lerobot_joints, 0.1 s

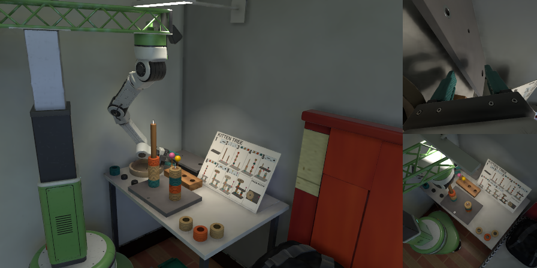R joints -118 56 137 63 -18 40 60, 560 326 783, 93 -5 -36, 36 -2 93, 64. Torso joints 594. Base. Camera 2 -1351 1541, 38 87 -31, 92 -39 4
{"j1.pos": -117.8, "j2.pos": 55.8, "j3.pos": 136.6, "j4.pos": 63.1, "j5.pos": -17.7, "j6.pos": 39.6, "j7.pos": 59.8, "grip.pos": 68, "t1.pos": 594.0, "forward.pos": 0.0, "left.pos": 0.0, "turn_left.pos": 0.0}

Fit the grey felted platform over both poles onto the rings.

{"j1.pos": -117.4, "j2.pos": 55.6, "j3.pos": 136.3, "j4.pos": 63.0, "j5.pos": -17.8, "j6.pos": 39.2, "j7.pos": 59.9, "grip.pos": 68, "t1.pos": 593.9, "forward.pos": 0.0, "left.pos": 0.1, "turn_left.pos": 0.0}
